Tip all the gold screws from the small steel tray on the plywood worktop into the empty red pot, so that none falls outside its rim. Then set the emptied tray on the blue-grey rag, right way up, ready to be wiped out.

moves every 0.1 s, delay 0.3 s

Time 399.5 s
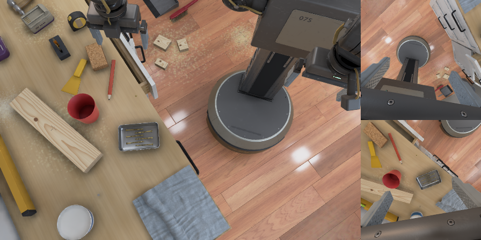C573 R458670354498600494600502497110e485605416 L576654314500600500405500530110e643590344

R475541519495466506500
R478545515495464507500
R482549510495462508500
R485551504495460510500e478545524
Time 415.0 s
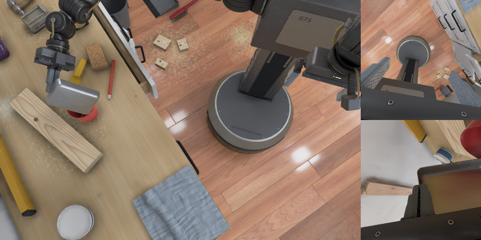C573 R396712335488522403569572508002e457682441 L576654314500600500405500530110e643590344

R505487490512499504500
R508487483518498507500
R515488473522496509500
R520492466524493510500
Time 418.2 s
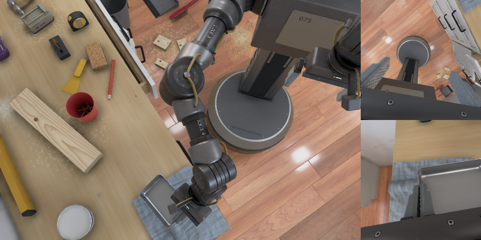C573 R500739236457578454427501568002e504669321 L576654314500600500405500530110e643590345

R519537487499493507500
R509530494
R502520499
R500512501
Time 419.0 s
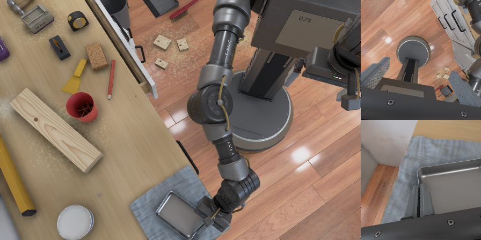C573 R512759229451569447419487557002e519684315 L576654314500600500405500530110e643590345

hold
R500500500500500500500
hold
hold
hold
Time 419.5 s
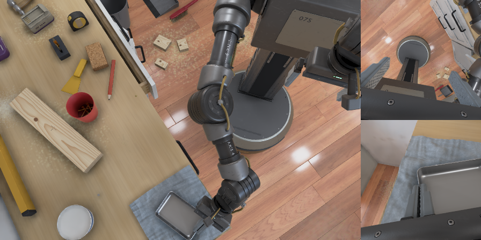C573 R512759229451570447419486557002e519684315 L576654314500600500405500530110e643590345

hold
R500500500500500500500
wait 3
R500500500500500500518
hold
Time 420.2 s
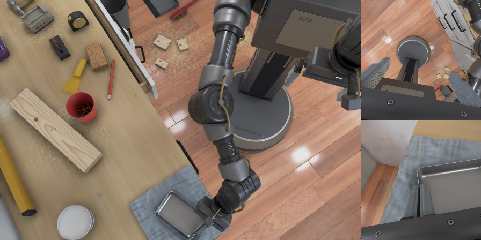C573 R512759229451570448419486557002e520684315 L576654314500600500405500530110e643590345

hold
hold
R500499500
R501495500499500499500
R501488499498500499534
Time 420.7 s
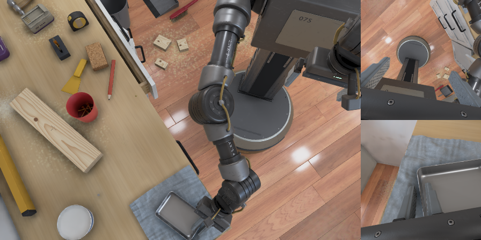C573 R512759229451570448419486557020e520684315 L576654314500600500405500530110e643590345

R504475500
R507464502
R513457507
R516457512
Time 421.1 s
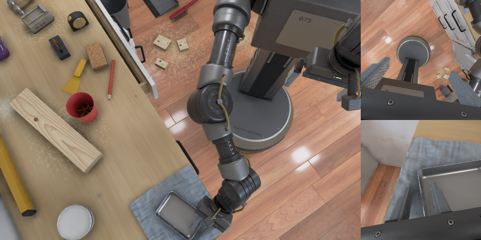C573 R513755229452569447419488557049e518681315 L576654314500600500405500530110e643590345

R516466514
R512478512
R507490508
R502496503
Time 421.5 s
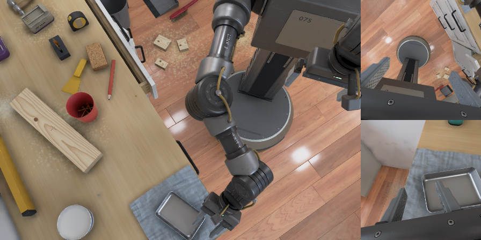C573 R518741232452569446419488557054e517673315 L576654314500600500405500530110e643590345

hold
hold
hold
hold
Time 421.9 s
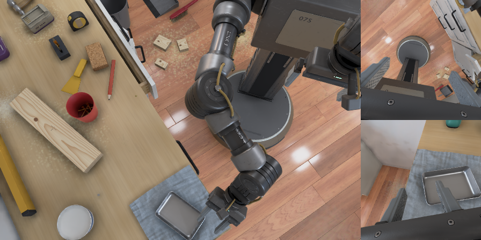C573 R520737235452569446419488557054e517669316 L576654314500600500405500530110e643590345

hold
hold
hold
hold
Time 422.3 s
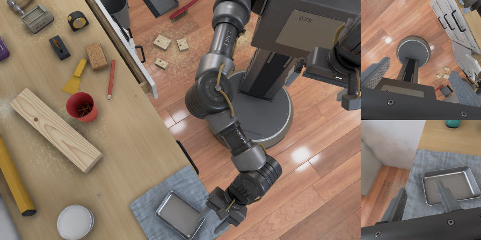C573 R520737235452569447419488557054e517669316 L576654314500600500405500530110e643590345

hold
hold
hold
hold
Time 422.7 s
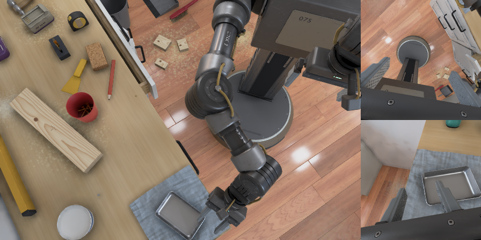C573 R520737235452569447419488557054e517669316 L576654314500600500405500530110e643590345

done
